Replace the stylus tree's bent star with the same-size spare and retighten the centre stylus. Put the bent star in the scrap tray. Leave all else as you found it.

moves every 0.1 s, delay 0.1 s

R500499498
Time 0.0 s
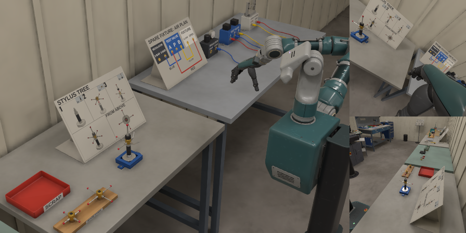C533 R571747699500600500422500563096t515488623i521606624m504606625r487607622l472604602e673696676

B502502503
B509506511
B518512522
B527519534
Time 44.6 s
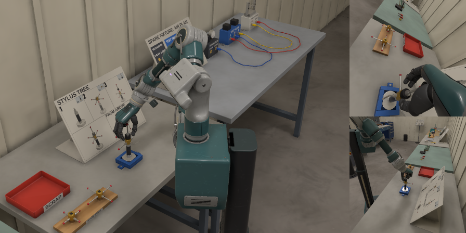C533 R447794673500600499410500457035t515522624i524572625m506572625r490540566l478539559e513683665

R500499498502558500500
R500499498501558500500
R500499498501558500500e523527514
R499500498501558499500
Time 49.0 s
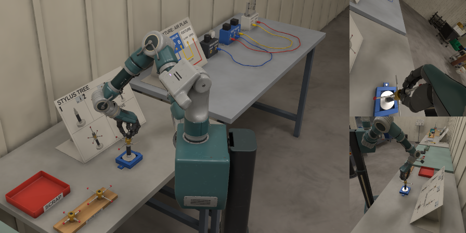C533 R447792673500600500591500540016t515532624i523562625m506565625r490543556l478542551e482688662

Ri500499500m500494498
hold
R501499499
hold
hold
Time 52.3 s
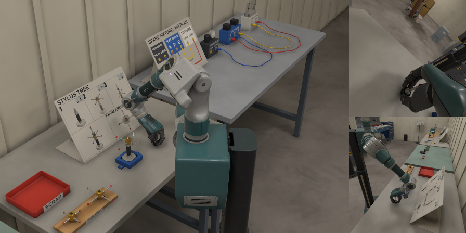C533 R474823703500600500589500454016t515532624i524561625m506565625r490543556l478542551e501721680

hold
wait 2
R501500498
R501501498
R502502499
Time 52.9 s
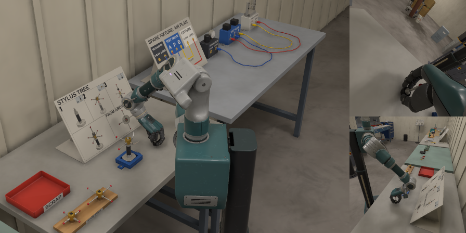C533 R474824703500600500589500454016t515532624i524561625m506565625r490543556l478542551e501721680

R502503499
R502505499
R501504498
R502498498
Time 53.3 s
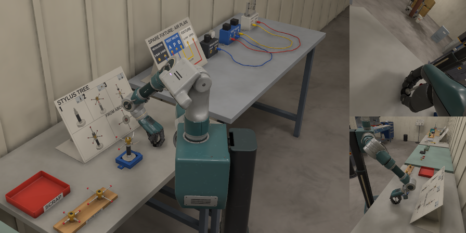C533 R474826703500600500589500454016t515532624i524561625m506565625r490543556l478542551e501723680

Rt500509497i499498499m500493497
hold
hold
hold
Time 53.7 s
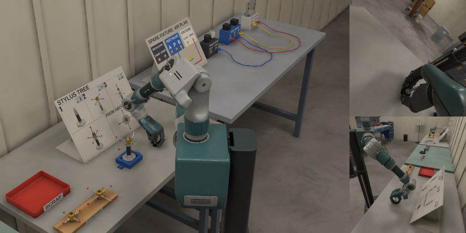C533 R474825703500600500589500454016t515532624i523561625m506565625r490543556l478542551e501723680

hold
Rt500508498
Rt500504499i500499500m500497499
Rt500499500i500501500m500501500
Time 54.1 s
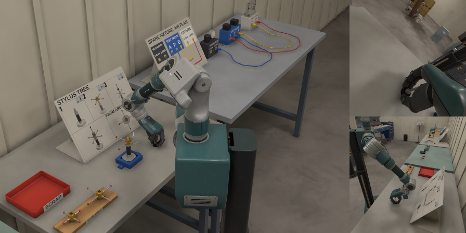C533 R474825703500600500589500454016t515532624i523561625m506565625r490543556l478542551e501723680

hold
Rt500498500i500502500m500502500
Rt500498500i500502500m500502500
Rt500497500i500504500m500503500
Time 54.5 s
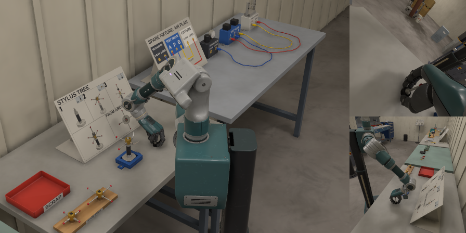C533 R474825703500600500589500454020t515530624i524563625m506567625r490543556l478542551e501723680

Rt500490500i500510500m500508500r500500503l500499501
Rt500490501i500510501r500498506l501498505
Rr500499504l500499504
Rt500496500i500503500m501502500r500498505l501498504
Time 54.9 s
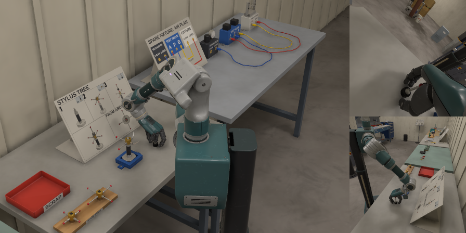C533 R474825703500600500589500454038t515521624i524573625m506574625r490542560l478540554e501723680

Rl501498503
Ri500501500r500498503l501499503
Rr500500502
Rr500500502
Rl500500501
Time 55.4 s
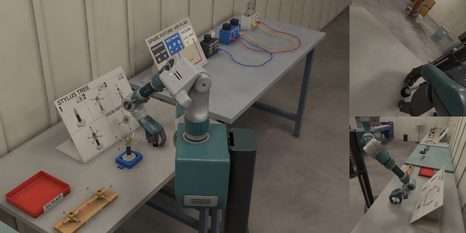C533 R474825703500600500589500454042t515518624i524576625m507575625r490540565l479539558e501723680

Rl500500501
R501493499
R501485499
R500470498
R501454497
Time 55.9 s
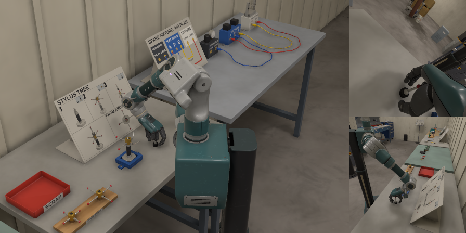C533 R474822703500600500589500454042t515518624i524576625m507576625r490540566l478539559e502721680

R500440497500503500500
R499433495500509499500
R491436487500518499500
R480443476500526499500
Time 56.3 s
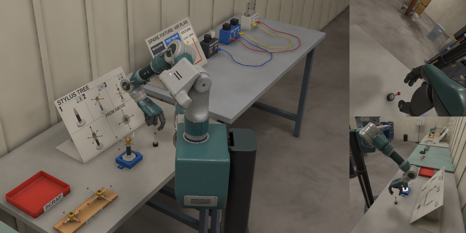C533 R473798702500600500585500447042t515518624i524576625m507576625r490540566l479539559e503704676

R468459464500531500500
R459476454500535500500
R456491451500535500500e491495496
R458498452500534500500
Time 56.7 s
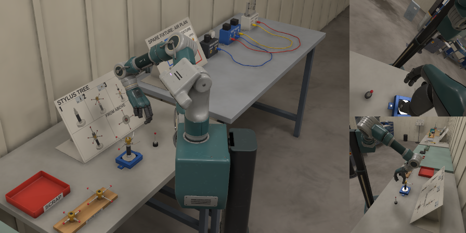C533 R460783687500600500554500416042t515518624i524576625m507576625r490540566l479539559e504694671

R466502461500528500500
R477504472500521500500
R488504484500512501500
R495502492
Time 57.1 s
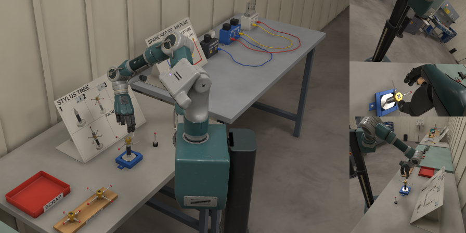C533 R448784674501600500522500403042t515518624i524576625m507576625r490540566l479539559e500692670

hold
hold
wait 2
R501508499
R500517500
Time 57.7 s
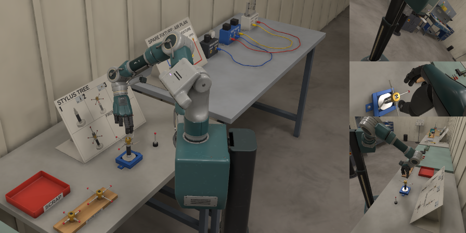C533 R447784673500600500521500402042t515518624i524576625m507576625r490540566l479539559e501692670

R499527500
R499529500
R501525499
R502517499
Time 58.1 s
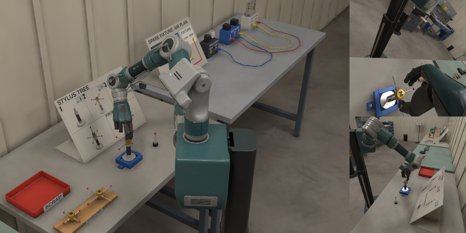C533 R446794673500600500521500402042t515518624i524576625m507576625r490540566l479539559e498698672

R502508498
hold
hold
Rt500502500i500497500m500497500
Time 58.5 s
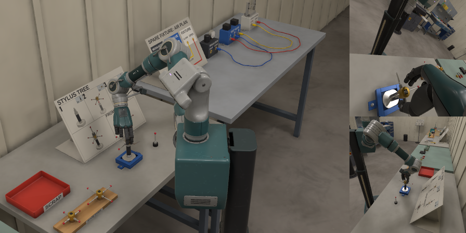C533 R447798673500600500521500402042t515518624i524576625m507576625r490540566l479539559e497701674

Rt500508500i500492500m500491500
Rt500511500i500488500m500488500
R501500499t500511500i500488500m500488500
Rt500509500i500494500m500494500
Rt500499500i500499500m500499500
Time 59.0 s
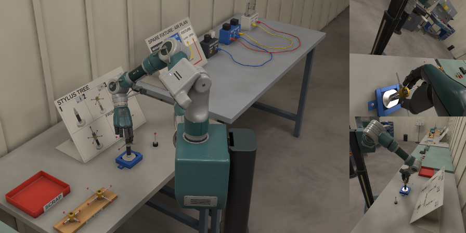C533 R447798673500600500521500402022t515527624i524564626m507564626r490540566l479539559e497701674

Rt501505498i499498499m499497498r500500499
Rt501510497i499495498m499495497r500500497l501501498
Rt501514496i499493498m499494497
Rr500500497l501501497
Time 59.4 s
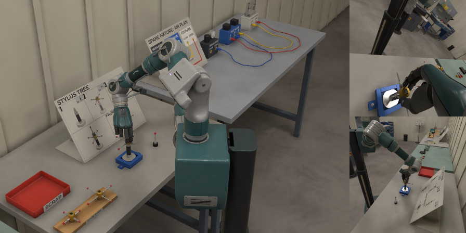C533 R447799673500600500521500402020t515528624i523563625m506563625r490540564l479539558e497701674

Rt501514496i499493498m500493498r500500497
Rl500500498
Rr500500497l500500498
hold
Rr500501497l500501498
Re509513507
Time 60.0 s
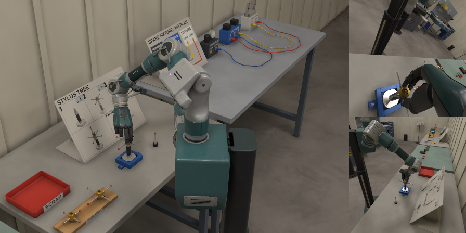C533 R447799673500600500521500402019t515529624i524563625m506563625r490540560l479540554e497701674

Rr500501498l500501498e517522511
R501499499e520527512
Re518526510
R500499498r500501499l500501499e517527509
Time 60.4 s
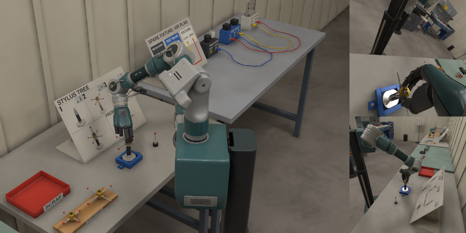C533 R447798673500600500520500402019t515529624i524563625m506563625r490541557l478541552e503707677

Re515528508
Re513529507
R501499499t500513497r499501499e513527505
Re511526504
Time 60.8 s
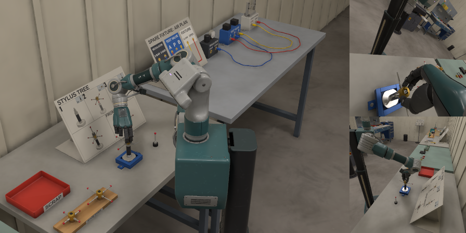C533 R447798673500600500520500402019t515529624i524563625m506562625r490542556l478542551e509717680

R500499499e507523503
Re505519502
Re505515501
R501500498
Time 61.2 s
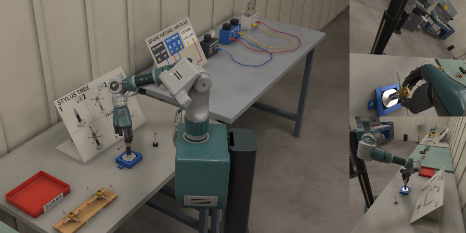C533 R446798673500600499520499402019t515529624i524563625m506563625r489543556l478542551e512725681

Re502511501
hold
R500499499
R501494499e502504501
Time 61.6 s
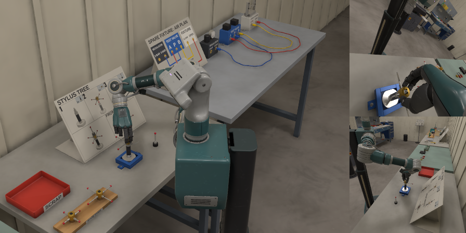C533 R446798673500600499520499402019t515529624i524563625m506563625r489543556l478542551e514729681

R501486499
R500477498
R500472498501500500500
R491471492501501500500
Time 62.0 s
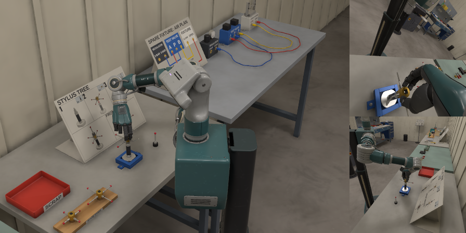C533 R446794673500600499520499402019t515529624i524563625m506563626r489543556l478542551e514728681

R478475483501504500500
R462487472500507500500
R449499464500510500500e461549496
R442508458500513501500e455548491
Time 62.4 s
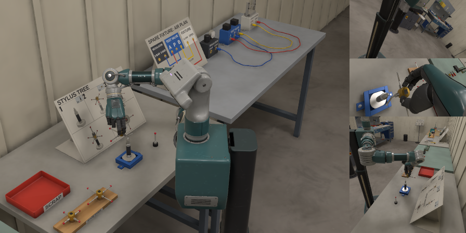C533 R439785667500600500515500401019t515529624i524563625m506563626r489543556l478542551e510735681

R440509456501516501500
R442511456501518501500
R442511457501520501500
R442512458501521501500
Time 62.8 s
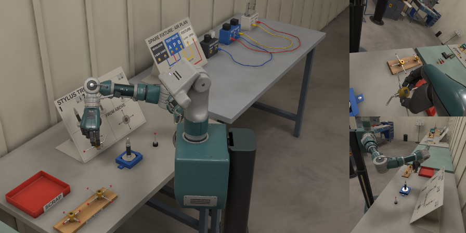C533 R415788651501600500495500400019t515529624i524563625m506563626r489543556l478542551e492753676

R442511458500521501500
R441511457500520502500
R441512457501519502500
R442514458501518502500
